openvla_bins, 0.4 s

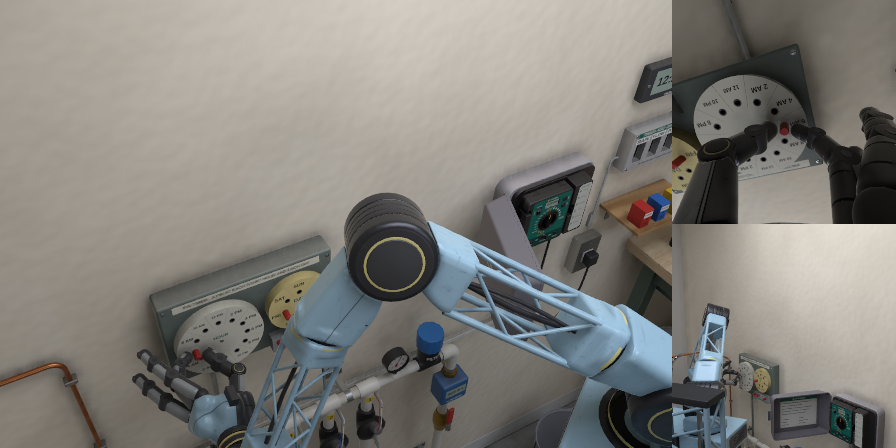R -251 250 1240, -45 -59 67, -84 5 -53, 17, tips 0 -21 175, 30 105 171, 0 19 177, -30 104 172. Base. Camera 2216, 0 -74 -67

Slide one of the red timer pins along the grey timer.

133 133 123 128 128 128 43 128 129 128 128 138 120 128 126 127 128 138 120 128 128 128
